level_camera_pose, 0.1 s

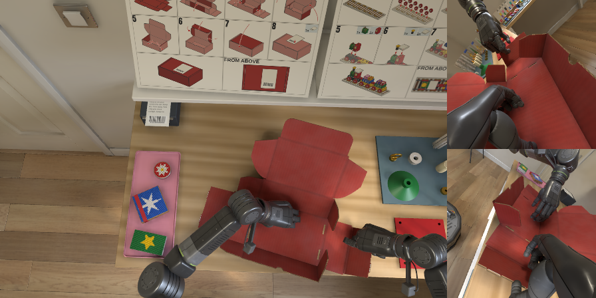R 398 1114 84, 7 100 -2, -93 7 37, 31, tips 17 14 107, 16 77 108, 6 44 74, -10 40 66, -21 39 60. L 157 1146 164, 2 100 6, -100 1 9, 70, tips 14 -1 124, 20 -82 125, 4 -89 125, -12 -90 122, -27 -90 109. Base. Camera 1163, -1 94 33, 100 1 0
R600779271507600498407507537031t500500500i500500500m500500500r500500500l500500500 L539786291502600506400501509070t500500500i500500500m500500500r500500500l500500500 B500500500

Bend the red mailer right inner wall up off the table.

R595778272509600497407509536024t499507497m500499500 L539789290501600505400500509069t501496500i501493501m500501500l500498499
